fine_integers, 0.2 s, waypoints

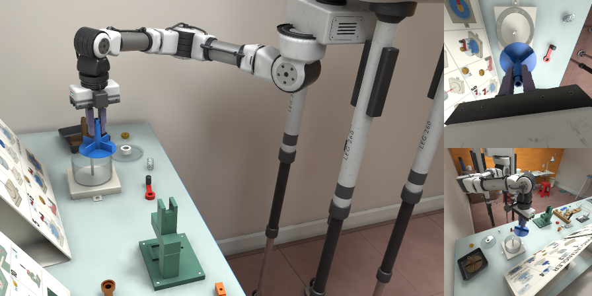R 755 -73 206, 1 0 -100, -97 -24 -1, 17. Base. Camera 870 985 743, -36 -80 -48, -93 36 8
75454,-7301,20557,-24729,19286,-73,1670,0,0,0

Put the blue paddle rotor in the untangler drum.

76172,-11715,21957,-25466,18299,-70,0,-9,13,-1
